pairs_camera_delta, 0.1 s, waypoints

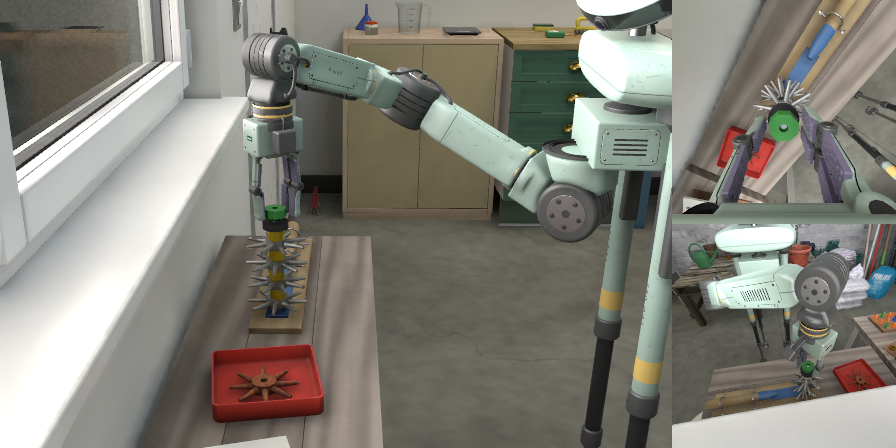R -100 -29 1345, 0 94 34, 85 -18 50, 45. Base. Camera 644, 0 -94 -35

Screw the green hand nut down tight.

position x=+0 y=+1 z=+0 rotation rx=+0.0 ry=-14.4 rz=-5.3 | base forward=+0 left=+1 turn_left=+0.0
